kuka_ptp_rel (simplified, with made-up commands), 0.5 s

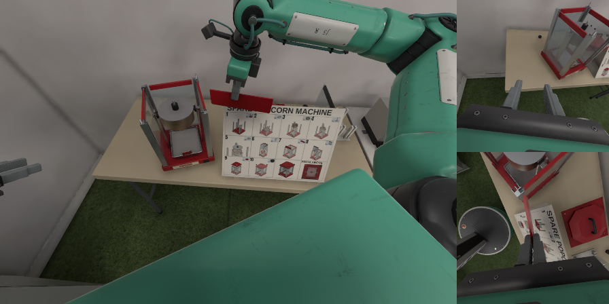R joints 100 55 -85 119 -84 92 13, 516 -228 354, 13 6 -99, 78 -62 6, 3. L joints 104 88 -112 123 -83 29 -14, 545 338 289, 61 -55 -58, -67 -74 -1, 40. Torso joints 637. Base. Head -24 54. Camera 121 -29 678, 54 -24 -81, -41 -91 0

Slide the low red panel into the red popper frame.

R: PTP_REL {A1 -1.57, A2 -16.98, A3 0.49, A4 -11.21, A5 1.49, A6 -1.60, A7 -10.10}
R: GRIP(5.1)
L: PTP_REL {A1 0.05, A2 0.06, A3 0.05, A4 0.05, A5 0.02, A6 0.08, A7 0.01}
